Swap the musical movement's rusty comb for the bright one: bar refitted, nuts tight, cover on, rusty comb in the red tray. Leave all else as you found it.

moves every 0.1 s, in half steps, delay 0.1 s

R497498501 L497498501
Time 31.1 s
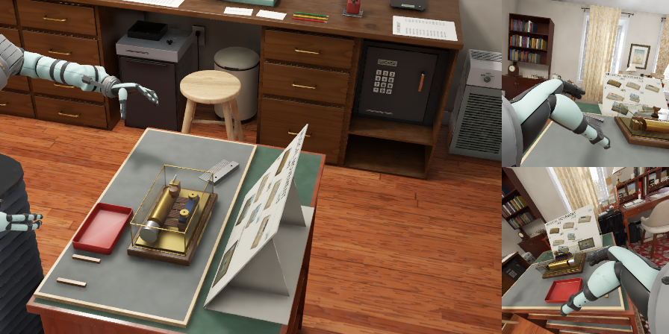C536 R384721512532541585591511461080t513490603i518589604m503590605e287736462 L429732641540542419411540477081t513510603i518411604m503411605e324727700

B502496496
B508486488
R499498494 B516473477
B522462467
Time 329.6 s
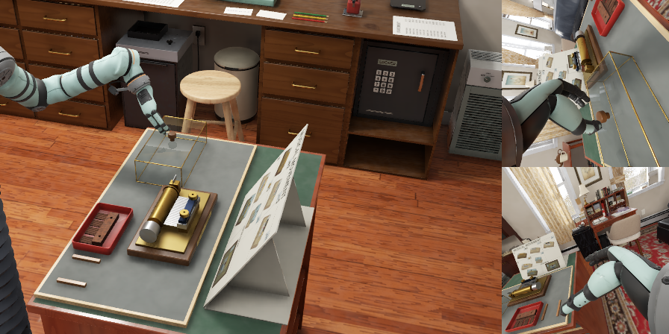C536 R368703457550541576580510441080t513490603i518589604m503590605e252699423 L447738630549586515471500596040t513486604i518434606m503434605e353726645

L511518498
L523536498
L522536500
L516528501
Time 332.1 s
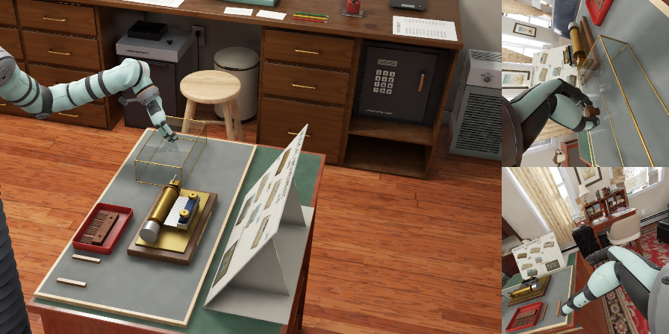C536 R368703457550541576580510441080t513490603i518589604m503590605e252699423 L453747631549586515471500596021t513479605i518446606m504445605e357729641

Li500501499m500505500
Lm500505500
Lm500505500
Lt500495499i500504499m500501499
Lt500490498i499507498m500502498
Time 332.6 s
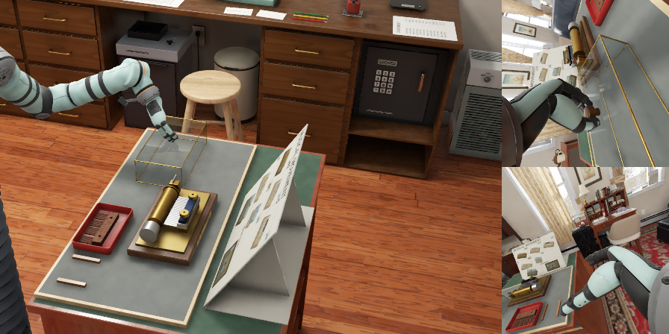C536 R368704457550541576580510441080t513490603i518589604m503590605e252699423 L453747631549586515471500596020t513481604i518447606m504450606e357729641

Lt501485497i499510497m500504497
Lt501489498i499508498m500504498
L499498497t501492499i500507498m500503499
L499492497
L499484497t501492498
L499478494t500490498
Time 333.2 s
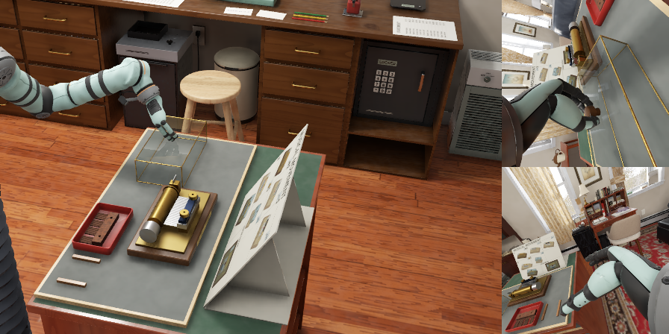C536 R368704457550541576580510441080t513490603i518589604m503590605e252699423 L453746631549586515470500596018t513479605i518448606m503450605e357729641

L499470494
L498462496t500489497i499508497e522486510
L498466496t500488497i499509497m500504499
Lt500487496m500504498
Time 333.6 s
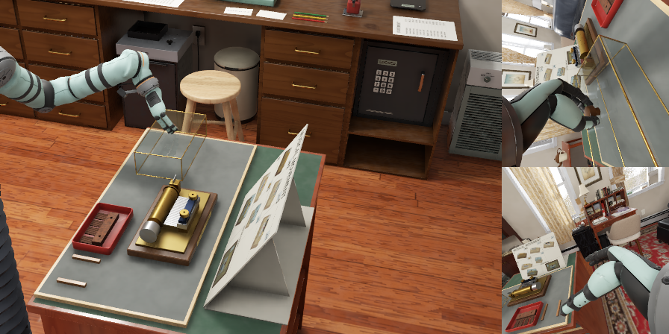C536 R368704457550541576580510441080t513490603i518589604m503590605e252699423 L453739631549586515470500596017t513479605i518448605m503450605e358726644

hold
hold
L500476493
L499450487
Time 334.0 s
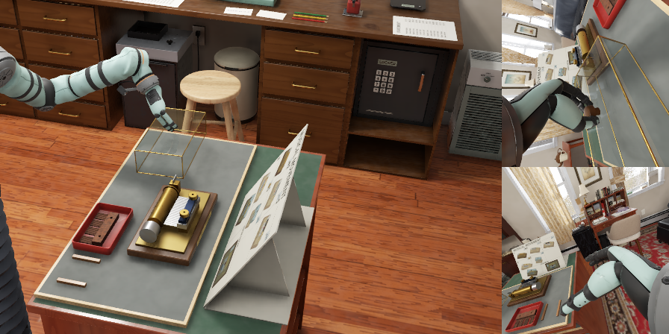C536 R368704457550541576580510441080t513490603i518589604m503590605e252699423 L453738631549586515470500596017t513479604i518448605m503451605e358725644

L500430471
L503420452
L507424428e551466510
L508436409503502499500
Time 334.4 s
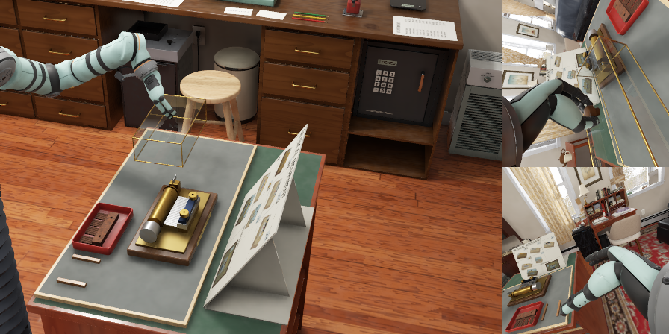C536 R368703457550541576580510441080t513490603i518589604m503590605e252699423 L454722623549586515470500596017t513479604i518448605m503450605e362717650

L510454399
L512468392
L511480390e564488476
L511490387e563494470
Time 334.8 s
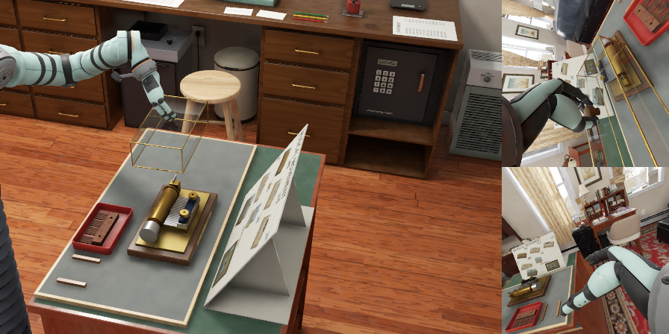C536 R368704457550541576580510441080t513490603i518589604m503590605e252699423 L456713601549586516471498596017t513478604i518448605m503451605e375709651

L509498386500502500500i499510497m501503499e561496466
L509504386e560498461
L509512386e558504452
L510518389e553514446
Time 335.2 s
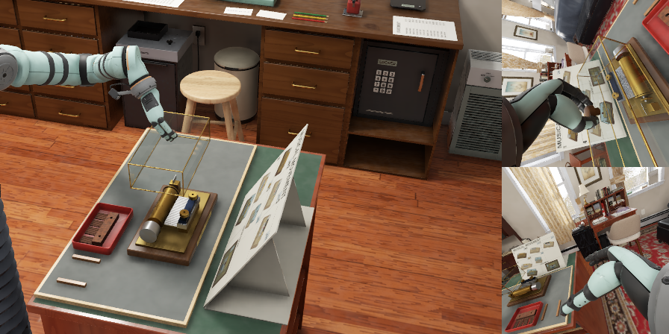C536 R368704457550541576580510441080t513490603i518589604m503590605e252699423 L459714578549586517471497596017t513478604i518448606m503450605e391704644

L510522403500502500500e539526449
L505526424
L500530450
L498528474
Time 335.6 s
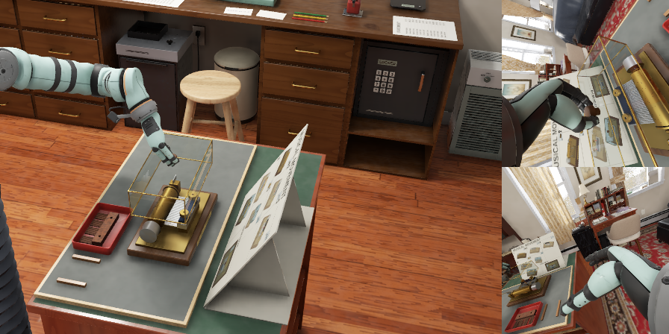C536 R368704457550541576580510441080t513490603i518589604m503590605e252699423 L461719560549586518471497596017t513478604i518448606m504450605e402706632

L496516488
hold
hold
hold
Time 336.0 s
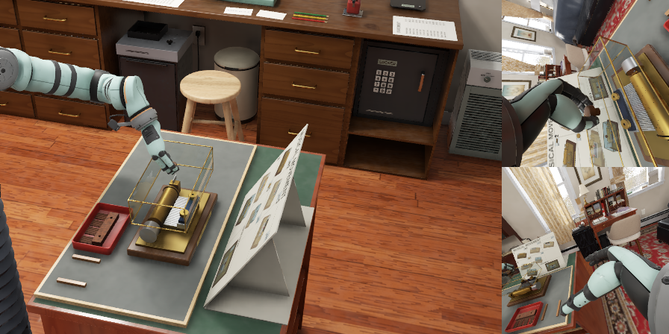C536 R368704457550541576580510441080t513490603i518589604m503590605e252699423 L461722558549586517471498596017t513478604i518448606m504450605e402709630

hold
hold
L495500497
hold
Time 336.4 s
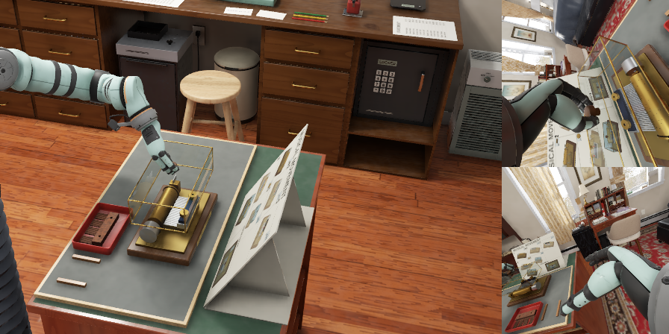C536 R368704457550541576580510441080t513490603i518589604m503590605e252699423 L461722558549586517472498596017t513478604i518448606m504450605e402709630

L496498495
hold
hold
L498508496499500502500
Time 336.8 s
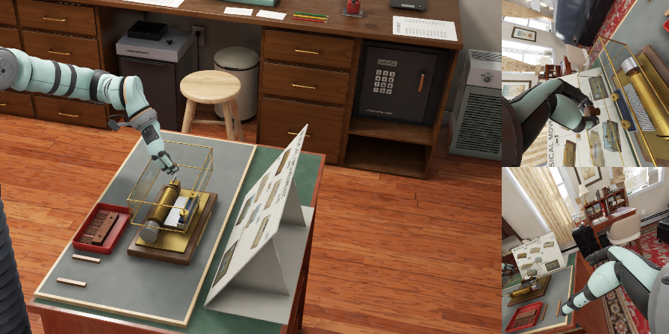C536 R368704457550541576580510441080t513490603i518589604m503590605e252699423 L461722558549586517472498596017t513478604i518448606m504450605e402709630

L497518498496502502500
L497528498496502502500
L497538498
L498544496
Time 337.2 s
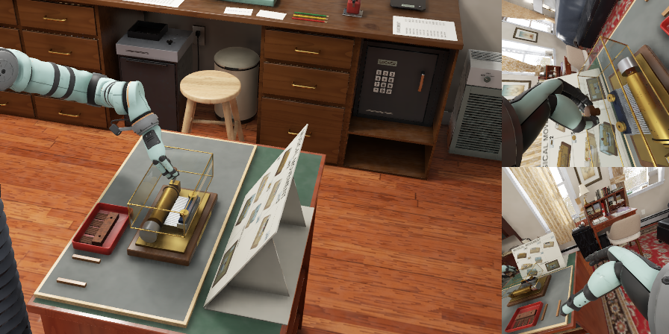C536 R368704457550541576580510441080t513490603i518589604m503590605e252699423 L461727558548587514472500596017t513478604i518448606m504450605e400712630

L496546495500500500500t499488497i499510496m500502499e467536502
L496538495
L495526497
L495512497
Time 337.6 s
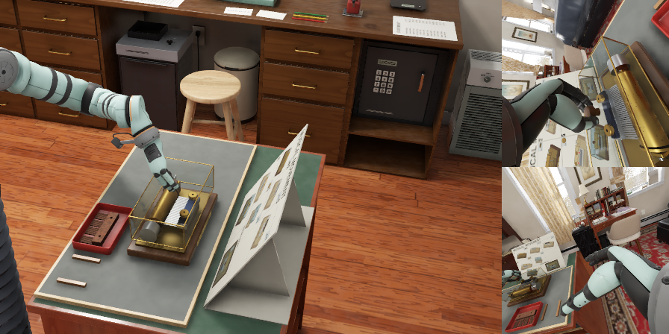C536 R368704457550541576580510441080t513490603i518589604m503590605e252699423 L461736558548587514472500596017t512479604i518448605m503450605e396718629

hold
hold
L498500496498498499500
L498500496497496498500
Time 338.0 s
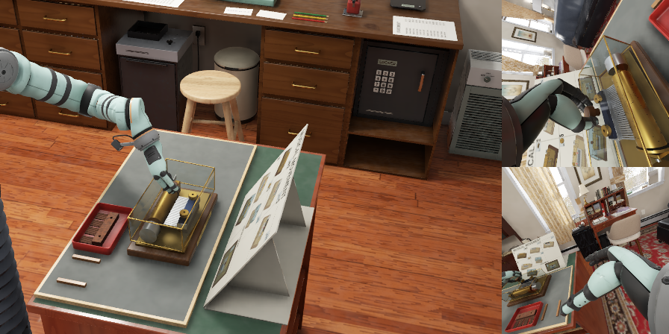C536 R368704457550541576580510441080t513490603i518589604m503590605e252699423 L461737558548587514472500596017t512479604i518448605m503450605e395719629

L497500498497494498500
L497500498496494499500t502487497
hold
hold
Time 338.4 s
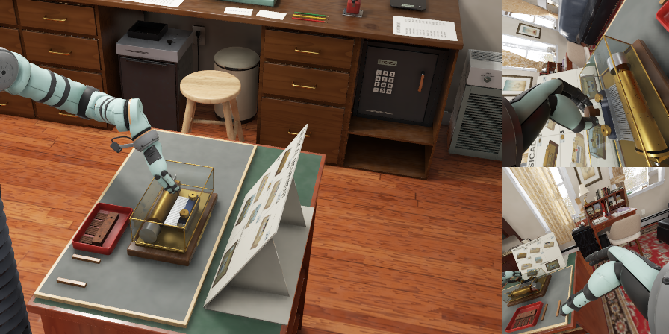C536 R368704457550541576580510441080t513490603i518589604m503590605e252699423 L461737559548587513468504595017t512479604i518448605m503450605e393721628

L496502495
L494504494500498500500
L495506497
L497506498
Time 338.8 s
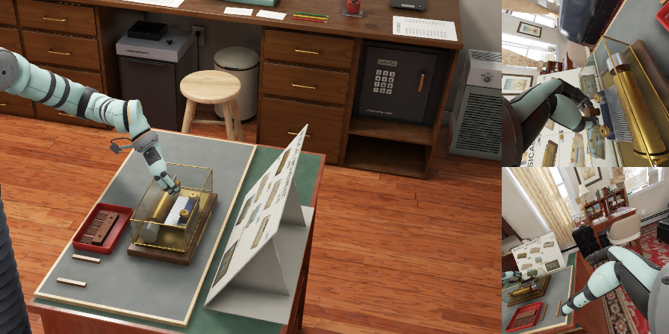C536 R368704457550541576580510441080t513490603i518589604m503590605e252699423 L461738558548587513467504594017t513479604i518448605m503450605e393722628

L498504496500498500500
L496502495
L496502495500502500500
L496502495500506500500
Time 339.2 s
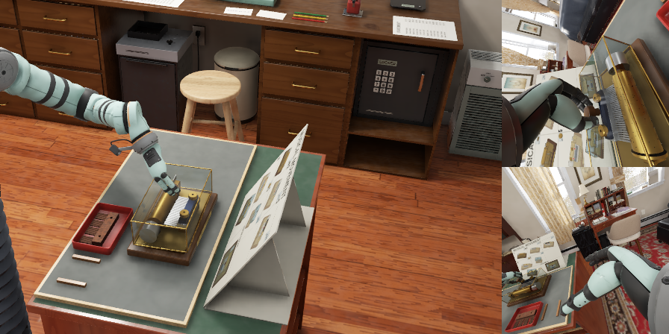C536 R368704457550541576580510441080t513490603i518589604m503590605e252699423 L461739558548587513467504594017t512478604i518448605m503450605e392723628

L498502496
L498504496502500501500
L498508496502498501500
L498512496
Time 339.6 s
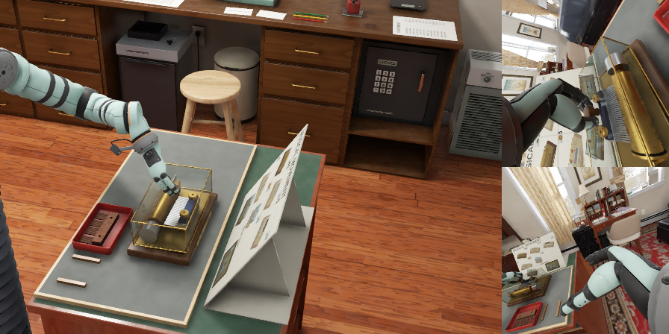C536 R368704457550541576580510441080t513490603i518589604m503590605e252699423 L461739558548587513468504595017t512478604i518448605m503450605e392722628

L498512496
hold
hold
Lt504488497m500504499
hold
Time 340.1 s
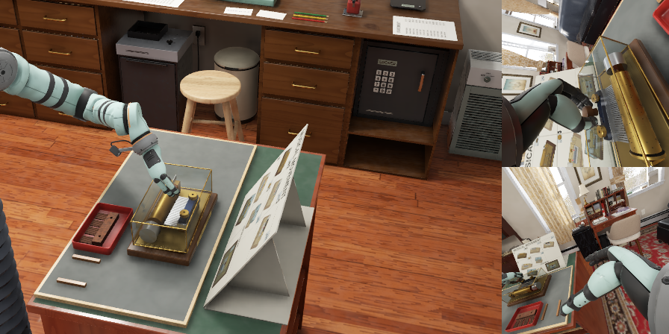C536 R368704457550541576580510441080t513490603i518589604m503590605e252699423 L461740558548586513468504595016t511478604i518449605m503448606e392723628

L498502496
L498496496
L498486496
L498480496
L497486493
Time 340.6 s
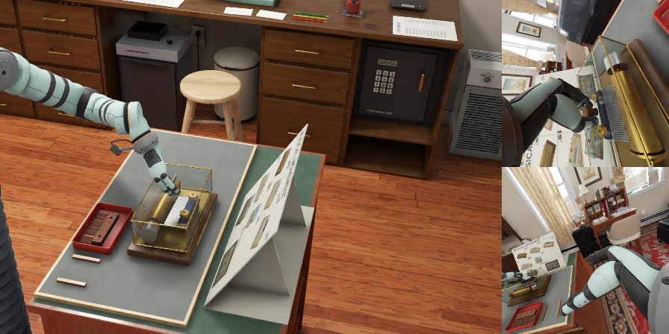C536 R368704457550541576580510441080t513490603i518589604m503590605e252699423 L461739559548587513468504595016t512478604i518450605m503449606e393722628

hold
hold
hold
L497500498503502499500
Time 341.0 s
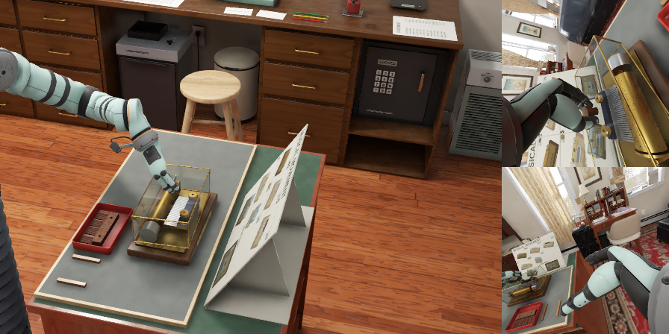C536 R368704457550541576580510441080t513490603i518589604m503590605e252699423 L461737558548587513468504595016t513478604i518450605m503449606e393721628

L497502498506506499500
L495502497506506499500
L495502497506506499500
L497502498507508500500
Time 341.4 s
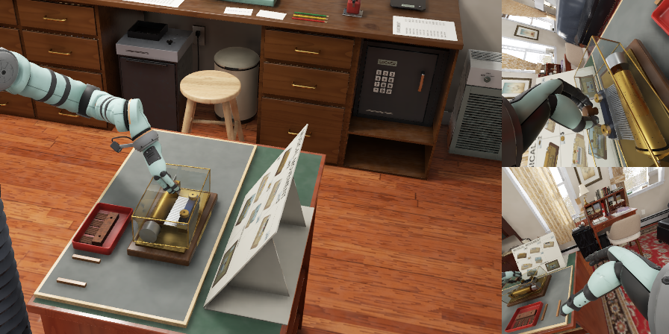C536 R368704457550541576580510441080t513490603i518589604m503590605e252699423 L461738559549586514471501596016t513478604i518450605m503449606e394720629

L497504498507506500500
hold
hold
L498498496500502500500
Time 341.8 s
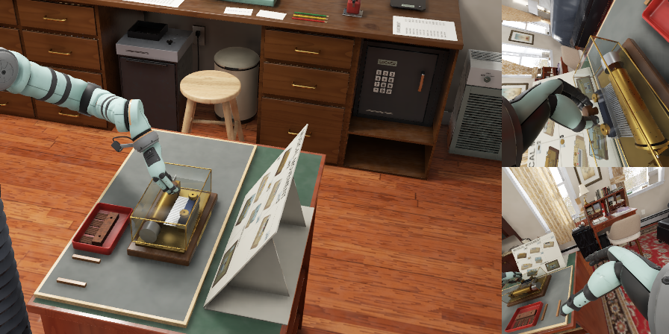C536 R368704457550541576580510441080t513490603i518589604m503590605e252699423 L461738559550585516474497597016t514478604i518450605m503449606e395719629

hold
L496500495
L496500495
hold
L496500495503500499500
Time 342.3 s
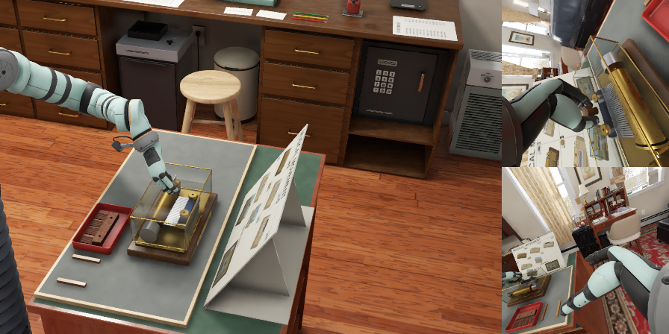C536 R368704457550541576580510441080t513490603i518589604m503590605e252699423 L461738559550585515475498597016t514478604i518450605m503449606e395719629

L496500495506502499500
L497500493506502499500
L496500492506502499500
L496500492506504499500t499488497
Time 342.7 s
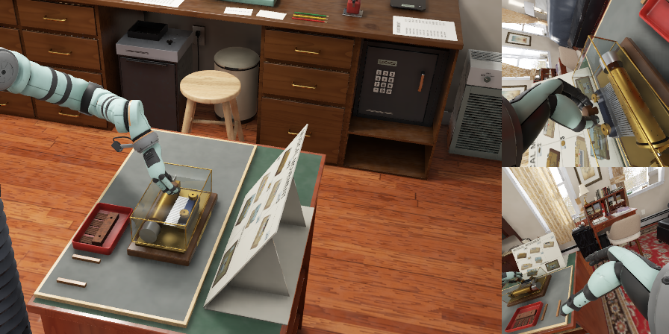C536 R368704457550541576580510441080t513490603i518589604m503590605e252699423 L461738559551584518476495597016t514478604i518450605m503449606e395718629

L496498495506502499500
L498498496503500499500
hold
hold
